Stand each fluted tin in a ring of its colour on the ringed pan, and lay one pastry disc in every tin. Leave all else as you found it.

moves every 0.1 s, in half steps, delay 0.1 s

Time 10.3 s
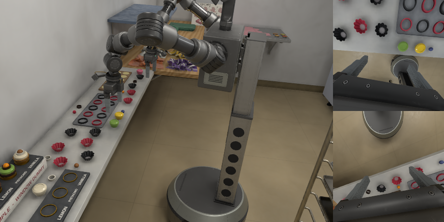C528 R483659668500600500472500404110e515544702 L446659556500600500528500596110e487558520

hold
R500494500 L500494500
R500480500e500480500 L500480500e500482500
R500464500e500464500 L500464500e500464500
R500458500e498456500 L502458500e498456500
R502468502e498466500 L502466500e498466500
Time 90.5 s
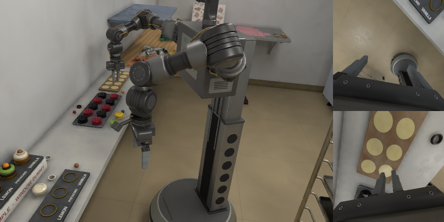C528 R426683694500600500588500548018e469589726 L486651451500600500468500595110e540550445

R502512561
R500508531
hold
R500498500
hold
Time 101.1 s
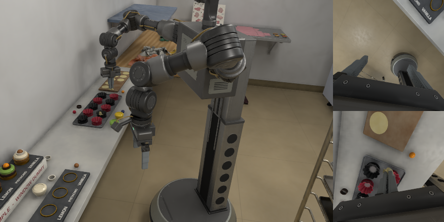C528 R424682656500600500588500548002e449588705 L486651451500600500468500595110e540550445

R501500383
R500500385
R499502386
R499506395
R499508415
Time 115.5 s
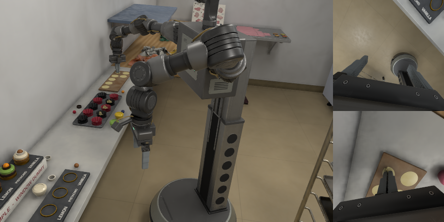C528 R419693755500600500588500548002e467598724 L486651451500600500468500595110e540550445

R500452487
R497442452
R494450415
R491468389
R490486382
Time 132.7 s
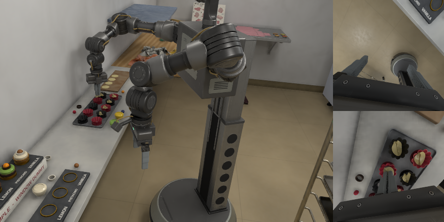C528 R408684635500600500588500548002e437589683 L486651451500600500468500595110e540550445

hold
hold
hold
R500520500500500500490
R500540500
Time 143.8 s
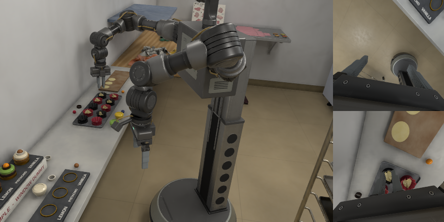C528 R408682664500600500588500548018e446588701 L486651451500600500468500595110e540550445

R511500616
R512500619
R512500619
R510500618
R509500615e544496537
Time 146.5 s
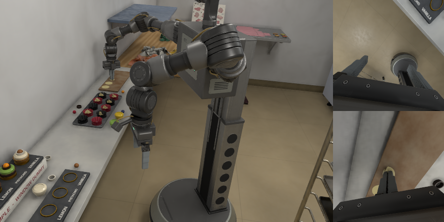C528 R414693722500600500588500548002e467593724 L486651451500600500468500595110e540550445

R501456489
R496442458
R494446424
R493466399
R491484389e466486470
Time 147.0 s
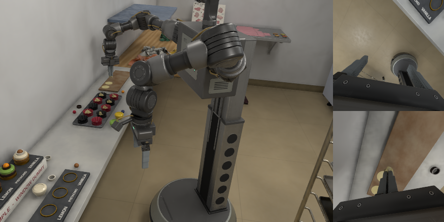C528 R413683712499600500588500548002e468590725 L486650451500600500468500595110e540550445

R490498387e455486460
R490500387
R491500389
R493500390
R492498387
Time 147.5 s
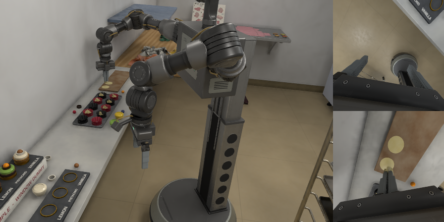C528 R411682683500600501588500548002e457588716 L486651451500600500468500595110e540550445

R491500385
R490500387e449496431
R490500387e450494425
R491498389
R492500387
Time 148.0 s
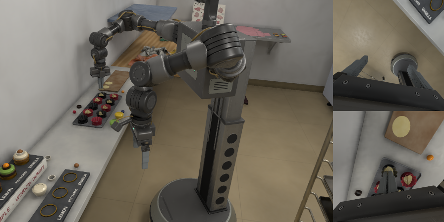C528 R408682654500600500588500548002e444587699 L486651451500600500468500595110e540550445

R491500389
R491502389
R492504392
R492506396
R494508420e482504427
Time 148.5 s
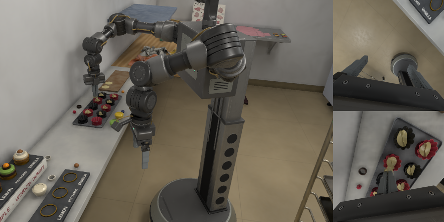C528 R406682626500600500588500548002e434589677 L486651451500600500468500595110e540550445

R495508442e489502444
R497506470
hold
hold
hold
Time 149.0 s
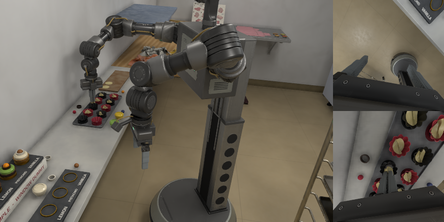C528 R405684616500600500588500548002e432590665 L486651451500600500468500595110e540550445

hold
R500520500500500500490
R500540500
R500544500
R500530500500500500510
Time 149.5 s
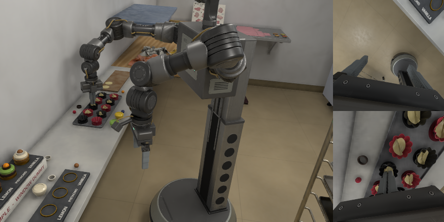C528 R405689616500600500588500548002e432592664 L486651451500600500468500595110e540550445

R500516500500500500507
hold
R500502500
hold
hold
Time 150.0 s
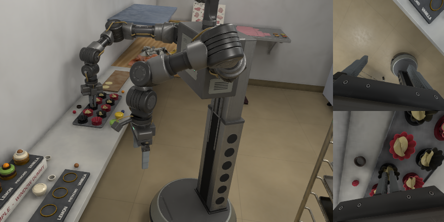C528 R405692616500600500588500548008e432595663 L486651451500600500468500595110e540550445

hold
hold
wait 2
R502474505
R503450517
R503446553
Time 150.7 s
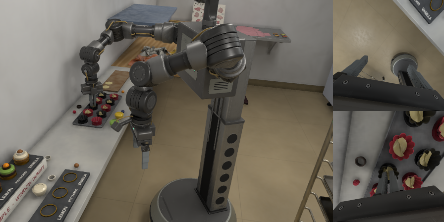C528 R405689617500600500588500548008e432594664 L486651451500600500468500595110e540550445

R506464589500500500510
R508482613e527482600
R507494619e533484598
R509500620
R508500617
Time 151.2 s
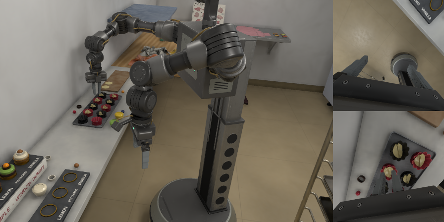C528 R407682641500600500588500548018e437588684 L486650451500600500468500595110e540550445

R509500615
R509498615
R510500618
R509500620
R508500617
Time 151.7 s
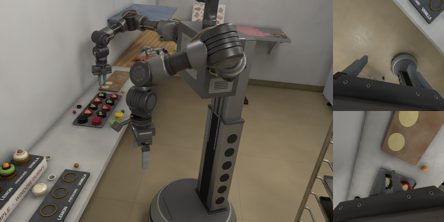C528 R409682670500600500588500548018e449588706 L486651451500600500468500595110e540550445

R506500616e548494552
R507504614
R508506608
R507510588
R503512563
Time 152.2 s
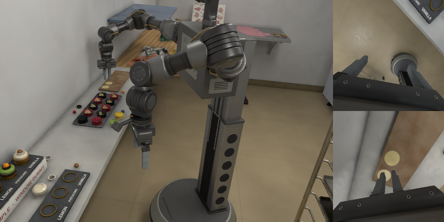C528 R411683699500600500588500548018e461588719 L486651451500600500468500595110e540550445

R501508534
hold
hold
hold
hold
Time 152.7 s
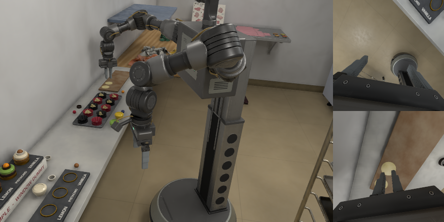C528 R411685705500600500588500548018e464589722 L486651451500600500468500595110e540550445

R500520500
R501536498
R501540498
R498530499
R500520500
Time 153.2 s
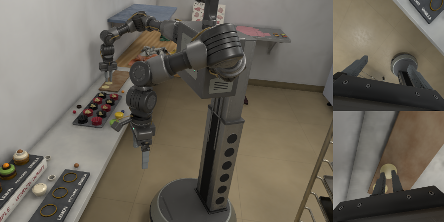C528 R411691705500600500588500548018e463591721 L486651451500600500468500595110e540550445

R502514501500500500482
R502508501
R500504500
hold
hold
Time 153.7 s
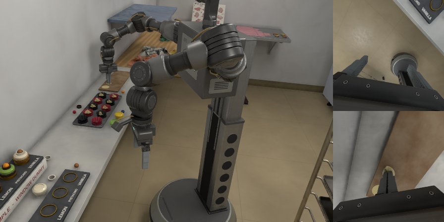C528 R411693705500600500588500548002e462593720 L486651451500600500468500595110e540550445

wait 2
R499478497500500500507
R500452487
R497440452
R494448415
R488468390e457478460
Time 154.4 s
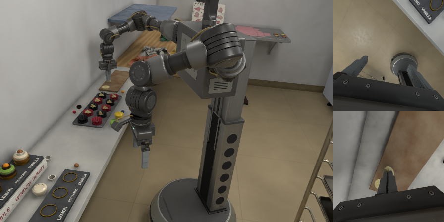C528 R411686701500600500588500548002e463590721 L486650451500600500468500595110e540550445

R488488381
R487498379
R491500380
R491500380
R491500380
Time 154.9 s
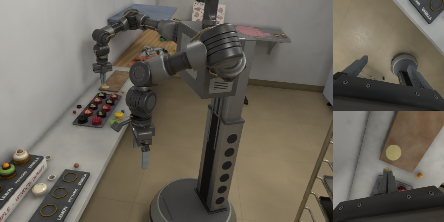C528 R408682672500600501588500548002e450587707 L486651451500600500468500595110e540550445

R489500379e449496416
R489500379
R488498381
R490498382
R491500380
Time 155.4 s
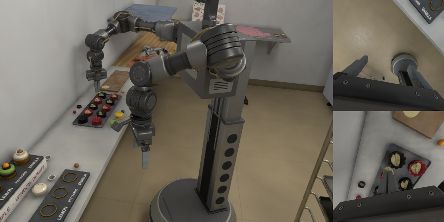C528 R406682642500600501588500548002e438588686 L486651451500600500468500595110e540550445

R490500382
R489500379
R489500379e480502390
R489500379e487498385
R490500382
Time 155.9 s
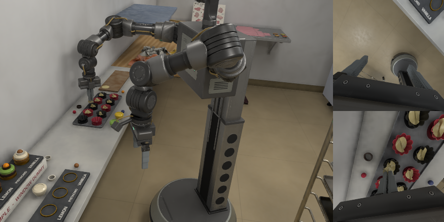C528 R403682611500600500588499548002e431589659 L486651451500600500468500595110e540550445

R490502387
R491506389
R491508412
R494510435
R496506467
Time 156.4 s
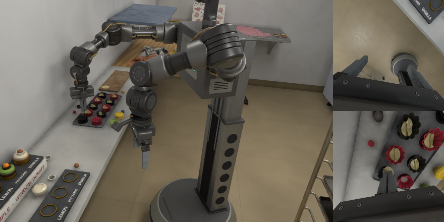C528 R401683583501600500588499548002e432592630 L486651451500600500468500595110e540550445

hold
hold
hold
hold
R500522500500500500490
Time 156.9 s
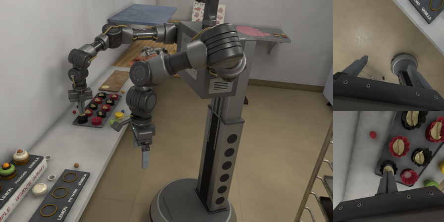C528 R400684579500600500588500548002e434593625 L486650451500600500468500595110e540550445

R499542502
R501546503
R499530502500500500510
R499516502500500500507
R500506500
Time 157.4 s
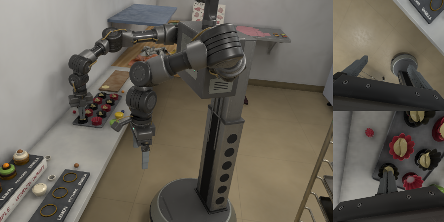C528 R400691579500600500588499548002e434598624 L486651451500600500468500595110e540550445

hold
hold
hold
hold
hold
R500474504
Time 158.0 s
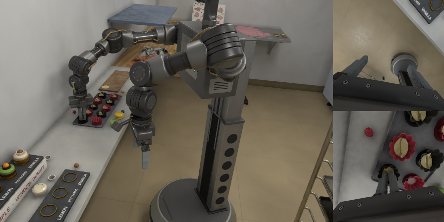C528 R400692579500600500588500548007e434599624 L486651451500600500468500595110e540550445

R501452516
R503448550
R508464586500500500510
R509478611e485470619
R510490618
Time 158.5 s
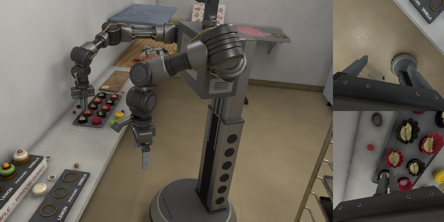C528 R401683591500600500588500548009e431592636 L486651451500600500468500595110e540550445

R509498615
R510500613
R511500612
R510500613
R509500615
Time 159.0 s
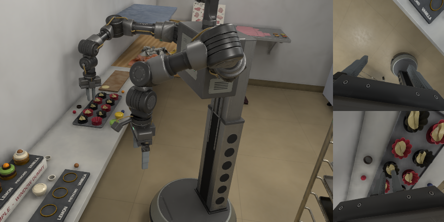C528 R403682620500600500588500548017e432589665 L486651451500600500468500595110e540550445

R509500615
R509500615e533490593
R509500615
R509500611
R510500613
